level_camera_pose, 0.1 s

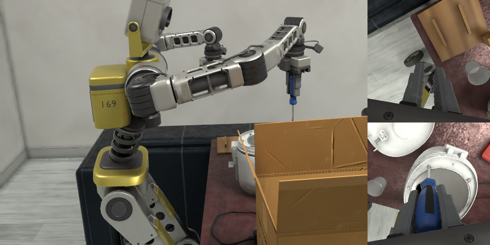R 322 498 1654, -1 100 2, 44 2 -90, 24. L 83 574 2014, -1 100 0, 72 0 -70, 15. Base. Camera 817, -2 33 94, 100 7 0
R580625663499600502544502410024 L521643753499600500572500430015 B500500500

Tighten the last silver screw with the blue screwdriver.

R581626663499600502544503410000 L521644753
